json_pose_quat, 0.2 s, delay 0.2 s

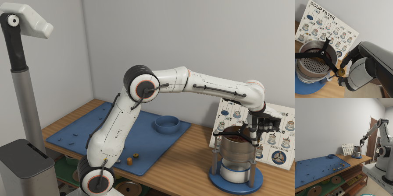R 696 -263 277, 0 0 -100, 100 1 0, 17, tips 16 38 177, 28 89 178, 9 64 99, -14 59 89, -31 58 80. Base. Camera -442 -795 1036, 63 65 -42, 71 -71 -4
{"arm": {"position": [0.696, -0.263, 0.277], "rotation": [0.000, 0.704, 0.710, 0.002], "gripper": 0.017, "thumb": [0.016, 0.038, 0.177], "index": [0.028, 0.089, 0.178], "middle": [0.009, 0.064, 0.099], "ring": [-0.014, 0.059, 0.089], "little": [-0.031, 0.058, 0.080]}, "base": [0.000, 0.000, 0.000]}

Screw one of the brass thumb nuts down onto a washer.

{"arm": {"gripper": 0.001, "thumb": [0.007, 0.055, 0.176], "index": [0.037, 0.073, 0.176], "middle": [0.009, 0.064, 0.098], "ring": [-0.014, 0.059, 0.088], "little": [-0.030, 0.058, 0.080]}}
